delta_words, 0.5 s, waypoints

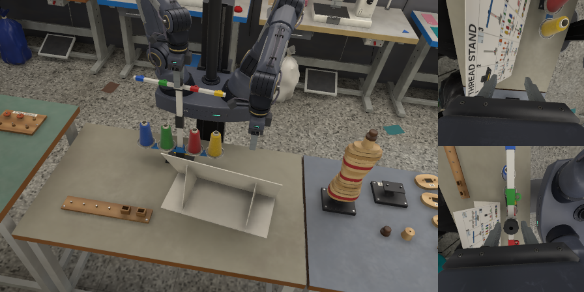R -101 688 1029, 0 100 0, 15 0 99, 43. L 168 781 836, 0 100 0, 14 0 99, 60. Base. Camera 1099, 4 70 71, 100 -6 0

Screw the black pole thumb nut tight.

R right 0 ccw 64 L tipaway 0 B500500500
